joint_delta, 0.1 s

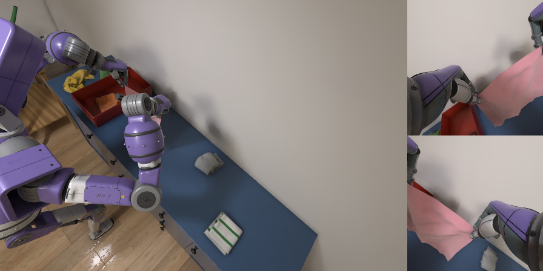R joints 97 51 -31 117 68 -101 41, 505 -209 332, 7 10 -99, 99 13 8, 0, tips 14 41 126, 16 54 126, 7 45 63, -10 43 56. L joints 118 27 -61 114 62 -101 70, 502 10 334, 8 -10 -99, -99 12 -9, 0, tips 15 -40 126, 17 -52 126, 7 -45 63, -10 -43 56. Torso joints 419. Base. Camera 180 -614 1000, 49 26 -83, 67 -73 16

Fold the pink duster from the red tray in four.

R495504498509495498506501t504527489i505473488m500500500r500499501 L496501496508496498504500t502471489i504525488m500500500r500501501 B500500500
